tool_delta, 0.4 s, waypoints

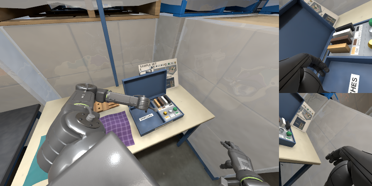R 374 489 107, 17 92 35, 37 -39 84, 81, tips 13 -10 103, 18 89 104, 3 90 105, -11 90 102, -24 88 86. L 56 574 424, 2 100 2, -26 2 -97, 43, tips 12 -11 105, 20 -67 105, 5 -67 105, -8 -34 55, -18 -33 50. Base. Head 43 44. Camera 1492, 0 70 72, 100 0 0

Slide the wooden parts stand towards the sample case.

R500500500500500500500t500500500r500500500l500500500 L347553497499502472499t500501500i500501500m500500500r500500500l500500500 B500500500
